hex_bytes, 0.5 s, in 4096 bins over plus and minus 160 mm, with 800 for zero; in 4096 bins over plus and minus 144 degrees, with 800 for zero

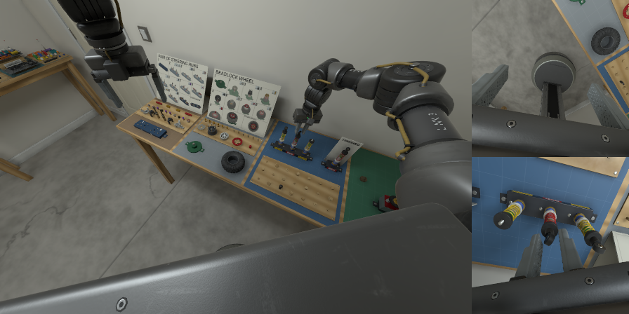R 320 564 558, 0 100 -1, -100 0 4, 24. L -264 264 384, 0 100 0, 98 0 20, 110. Base. Camera 723, 0 81 58, 100 0 0

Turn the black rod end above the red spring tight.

8068027FE8038004A9C86800800800800800800000800800800
